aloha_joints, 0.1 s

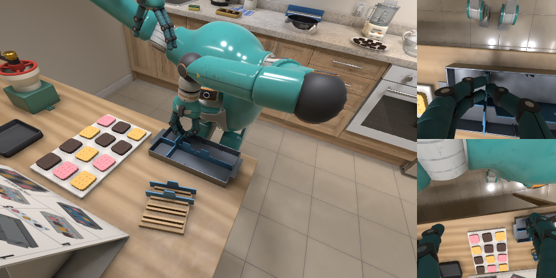R joints 155 78 -59 129 150 -104 9, 226 -157 264, 0 0 -100, 0 100 0, 126, tips 0 -75 146, 12 74 147, -12 74 147. L joints 132 57 -83 133 104 -75 19, 342 44 39, 3 -8 -100, -10 99 -8, 0, tips 0 7 144, 12 -7 146, -12 -7 146. Torso joints 365. Base. Camera 758 337 510, -65 -31 -69, -50 86 8
[2.302, 0.998, -1.446, 2.318, 1.808, -1.312, 0.329, 0.00, 0.000, 0.007, 0.144, 0.012, -0.007, 0.146, -0.012, -0.007, 0.146, 2.711, 1.366, -1.036, 2.253, 2.622, -1.812, 0.153, 1.00, 0.000, -0.075, 0.146, 0.012, 0.074, 0.147, -0.012, 0.074, 0.147, 0.365, 0.000, 0.000, 0.000]

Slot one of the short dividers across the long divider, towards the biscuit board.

[2.292, 0.994, -1.454, 2.322, 1.790, -1.306, 0.336, 0.00, 0.000, -0.006, 0.137, 0.012, 0.003, 0.141, -0.012, 0.003, 0.141, 2.711, 1.366, -1.036, 2.253, 2.622, -1.812, 0.152, 1.00, 0.000, -0.075, 0.146, 0.012, 0.074, 0.147, -0.012, 0.074, 0.147, 0.365, 0.000, 0.000, 0.000]
